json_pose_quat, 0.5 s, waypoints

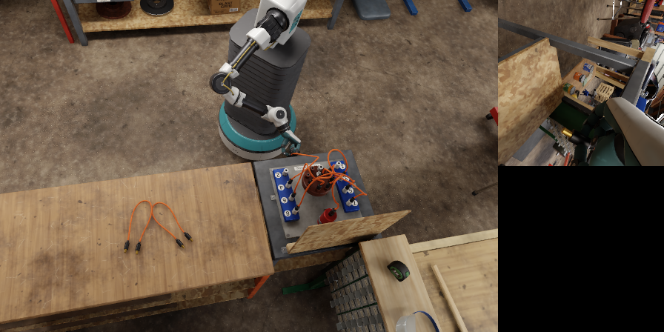R 414 -506 798, 37 -79 -49, 80 54 -26, 1, tips 17 36 105, 18 60 107, 7 43 68, -10 40 60, -21 40 54. Base. Camera 580 -1421 2387, -17 43 -89, 84 54 10
{"arm": {"position": [0.414, -0.506, 0.798], "rotation": [0.380, 0.343, 0.792, -0.332], "gripper": 0.001, "thumb": [0.017, 0.036, 0.105], "index": [0.018, 0.060, 0.107], "middle": [0.007, 0.043, 0.068], "ring": [-0.010, 0.040, 0.060], "little": [-0.021, 0.040, 0.054]}, "base": [0.000, 0.000, 0.000]}

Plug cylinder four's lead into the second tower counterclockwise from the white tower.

{"arm": {"position": [0.410, -0.498, 0.820], "rotation": [0.397, 0.378, 0.766, -0.335], "gripper": 0.000, "thumb": [0.022, 0.063, 0.085], "index": [0.025, 0.030, 0.084], "middle": [0.007, 0.043, 0.064], "ring": [-0.010, 0.042, 0.056], "little": [-0.021, 0.041, 0.052]}}
